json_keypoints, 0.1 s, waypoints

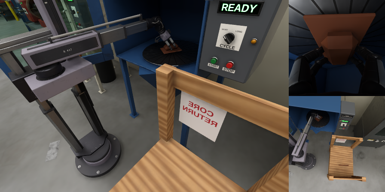R 269 885 946, 29 43 -86, -83 55 0, 63, tips 19 -33 146, 18 46 146, -18 46 146, -18 -34 146. Camera 993 -99 1448, -58 49 -65, 70 70 -10
{"arm": {"points": [235.2, 833.3, 1048.9, 304.1, 861.8, 946.2, 234.9, 907.6, 946.0], "thumb": [18.6, -33.5, 146.1], "index": [18.4, 45.5, 146.4], "middle": [-18.4, 45.5, 146.4], "ring": [-18.4, -33.5, 146.1]}}

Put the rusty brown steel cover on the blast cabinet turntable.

{"arm": {"points": [229.9, 858.3, 1049.9, 289.5, 896.3, 947.2, 229.7, 928.7, 947.0], "thumb": [18.4, -1.2, 133.9], "index": [18.4, -4.3, 131.5], "middle": [-18.4, -4.2, 131.5], "ring": [-18.4, 11.5, 127.1]}}
